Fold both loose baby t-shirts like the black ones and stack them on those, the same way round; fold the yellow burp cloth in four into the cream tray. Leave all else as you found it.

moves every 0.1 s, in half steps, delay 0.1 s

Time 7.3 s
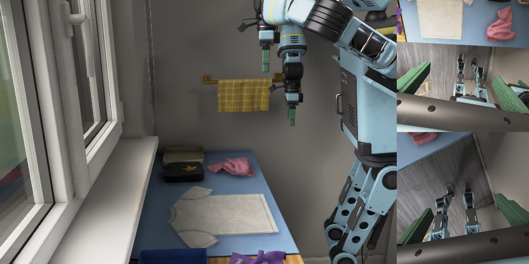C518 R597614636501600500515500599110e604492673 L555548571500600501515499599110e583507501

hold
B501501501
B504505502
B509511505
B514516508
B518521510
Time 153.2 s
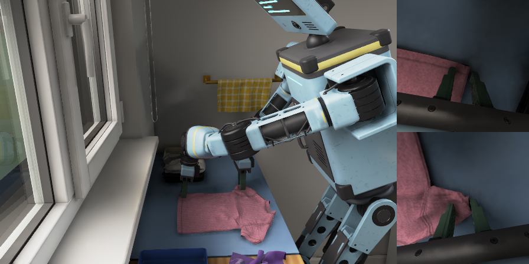C518 R537665582500600500490500600027e568622652 L480665567482598499497500600027e528589504

R500504500 L497506499
R500506500 L500506500
R500506500 L503506501
R500506500 L501508502
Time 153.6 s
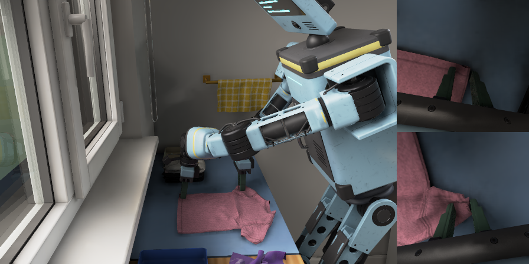C518 R537665582500600500490500600027e568622652 L479666567482598499497500600027e528589505

L500508500
hold
R500504500502500499496 L502508499502500499497
R501504497 L501508497
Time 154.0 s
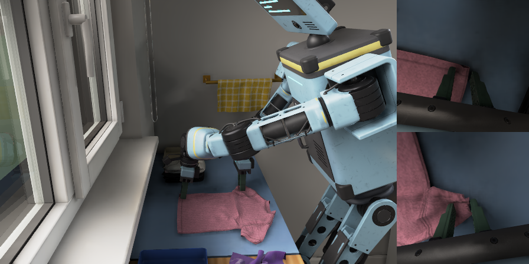C518 R537665582499600500490500600023e568622652 L479666567482598499497500600026e528589505

R500506496500500500496 L500506496500500500494
L500506496
R501504497500500500496 L500506496502500499496
R500504496
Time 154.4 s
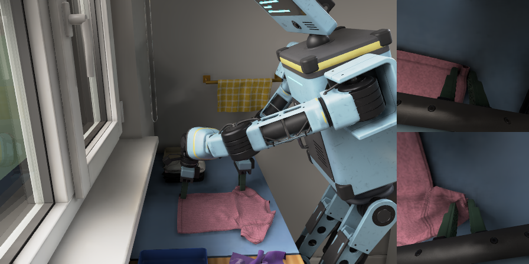C518 R538665581499600500490500600015e568622651 L480666566482598500497500600016e528589504

R500504496502500499496 L500506496500500500496
R500504496 L502506493
R500504496499500498497 L500506494500500500497
R500506496 L500506494
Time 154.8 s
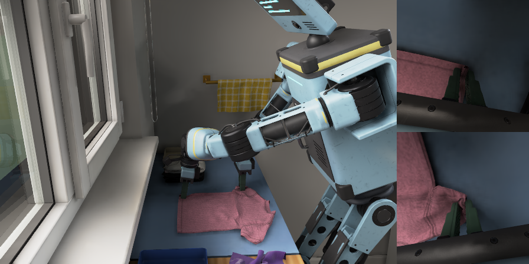C518 R538665580499600500490500600008e568623650 L480666565482598500497500600007e527589502

R500506496500500500497 L500506494499500498497
R500504496 L500506494
R500504496 L500506494
R500504496 L500506494
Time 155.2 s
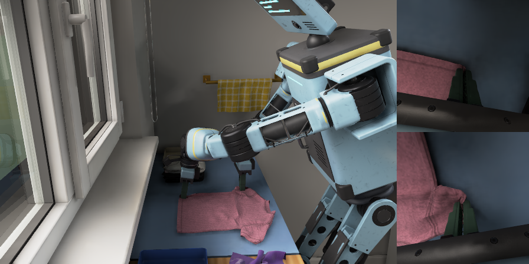C518 R538665579499600500490500600005e567623649 L480666564482598500497500600003e527589502

R500504496 L500506494
R501506497500500500490
hold
R500504500
hold
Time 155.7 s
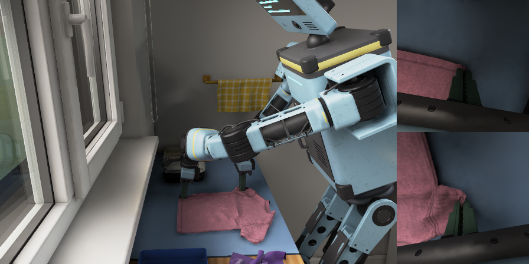C518 R538665579499600500491500600004e567623649 L480666564482598500497500600003e527589501

hold
R501494497501500497500 L500502496504500500500
R500480496503500497500 L500498494508500499500
R499466487504500499500e471492485 L500490494513500499500
R499456481506502500500e454484481 L500484494515502501500
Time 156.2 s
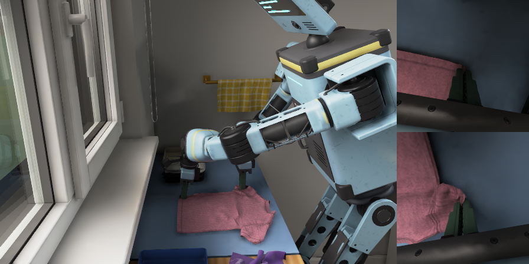C518 R538661577500600501490499600004e564623647 L480665563482598505497494600003e526590496

R499456475506504500500e446484471 L499482492517504500500
R502462467508502499500e447486462 L500484489516504498500
R502468461511502500500e445484452 L501486487515502499500
R501472457511504500500e435472452 L501486485515502501500
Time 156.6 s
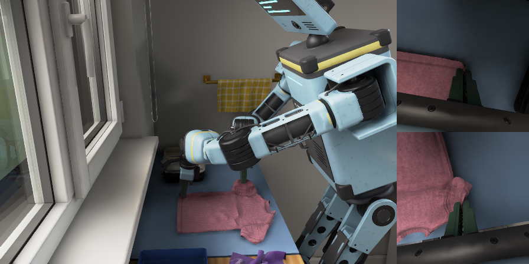C518 R538653570500600508493492599004e552619639 L480661561482597517500482598003e526589486

R502480454510502498500e430462452 L501492485515502501500
R500484455511502500500e433460446 L501494485515502499500
R499488453513504501500e442462438 L501494485515504499500
R501494452513504501500e454468434 L502496484515504501500
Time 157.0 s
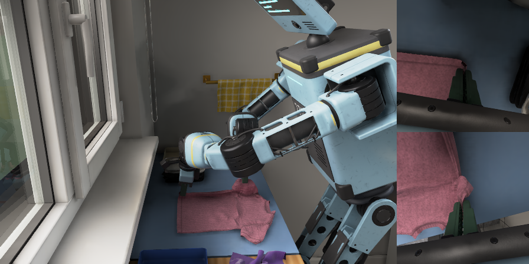C518 R538649561500599517495483598004e538611626 L480659557483594528502471596003e526591477

R501498452513502501500e463470431 L500496483515502501500
R503506452515502501500e471474430 L502502482515502499500
R501510452515502501500e479478427 L501502485515502501500
R500516455517502500500e487482428 L501504487515502501500
